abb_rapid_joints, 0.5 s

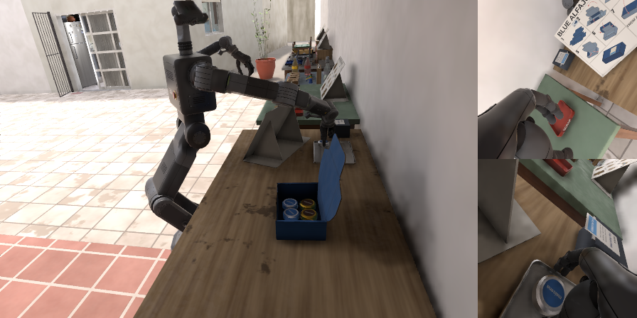R joints 74 32 -104 46 132 -39 -62, 608 -237 29, 0 0 -100, 60 80 0, 73, tips 15 3 125, 24 92 126, 7 91 125, -10 40 66, -21 39 59. L joints 65 75 -43 116 92 -73 -22, 428 312 340, 22 14 -97, -57 82 0, 44, tips 15 -17 124, 23 -76 125, 6 -76 125, -10 -40 67, -21 -39 59. Torso joints 343. Base. Camera -364 -1472 664, 33 85 -42, 91 -40 -8
T_ROB_R: MoveAbsJ [74.1,32.1,-104.1,46.5,132.0,-39.0,-62.1], vmax, fine, tool0;
T_ROB_R: g_MoveTo 73.2;
T_ROB_R: Set_thumb [14.9,3.2,124.7];
T_ROB_R: Set_index [24.0,92.0,125.6];
T_ROB_R: Set_middle [6.7,90.8,125.3];
T_ROB_R: Set_ring [-9.7,39.9,65.8];
T_ROB_R: Set_little [-21.4,38.7,59.4];
T_ROB_L: MoveAbsJ [64.7,75.3,-42.6,115.9,92.3,-72.9,-21.7], vmax, fine, tool0;
T_ROB_L: g_MoveTo 43.8;
T_ROB_L: Set_thumb [14.8,-17.4,124.2];
T_ROB_L: Set_index [23.4,-76.0,125.4];
T_ROB_L: Set_middle [6.3,-76.4,125.3];
T_ROB_L: Set_ring [-9.6,-40.3,66.6];
T_ROB_L: Set_little [-20.9,-38.9,59.2];
Set_torso [342.9];
Set_base [0.0,0.0,0.0];

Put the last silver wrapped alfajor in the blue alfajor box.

T_ROB_R: MoveAbsJ [73.0,31.4,-103.3,45.0,132.2,-39.1,-63.2], vmax, fine, tool0;
T_ROB_R: g_MoveTo 65.2;
T_ROB_R: Set_thumb [14.9,6.8,124.7];
T_ROB_R: Set_index [23.7,87.1,125.6];
T_ROB_R: Set_middle [6.2,86.6,125.9];
T_ROB_R: Set_ring [-9.7,39.7,66.4];
T_ROB_R: Set_little [-21.0,39.2,59.1];
T_ROB_L: MoveAbsJ [64.8,75.2,-42.7,115.8,92.3,-72.9,-21.7], vmax, fine, tool0;
T_ROB_L: g_MoveTo 44.1;
T_ROB_L: Set_thumb [14.7,-17.8,124.2];
T_ROB_L: Set_index [23.4,-75.7,125.3];
T_ROB_L: Set_middle [6.3,-76.2,125.3];
T_ROB_L: Set_ring [-9.6,-40.4,66.4];
T_ROB_L: Set_little [-21.4,-38.9,58.7];
Set_base [0.1,0.0,0.0];
